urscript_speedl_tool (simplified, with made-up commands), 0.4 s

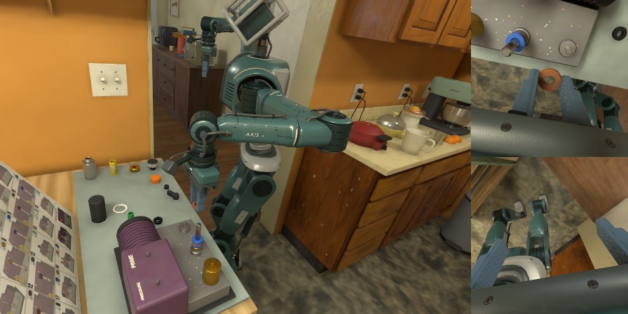R -114 258 1309, 0 100 0, -2 0 100, 110. L -42 430 532, -1 100 0, -51 -1 86, 27. Base. Camera 604, 6 47 88, 99 -13 0

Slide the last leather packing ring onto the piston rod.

right: speedl(in_tool([0.000, 0.000, 0.000, 0.00, 0.00, 0.00]), a=5)
right: rq_move(0)
left: speedl(in_tool([0.036, -0.113, -0.026, 0.00, 0.00, 0.00]), a=5)
left: rq_move(203)
set_base([0.000, 0.000, 0.000])
